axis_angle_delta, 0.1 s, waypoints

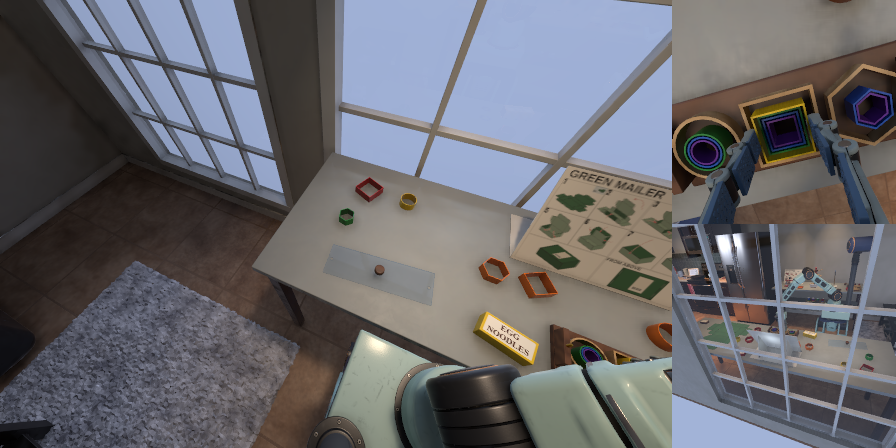R 309 -461 71, 0 1 -100, -2 -100 -1, 57. Base. Camera -14 165 710, 52 24 -82, 41 -91 0

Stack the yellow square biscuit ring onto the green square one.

position: 0.0 0.0 -0.6; rotation: -0.10 -0.12 0.99 0.5; gripper: 4.8
base: 0.0 0.0 0.0
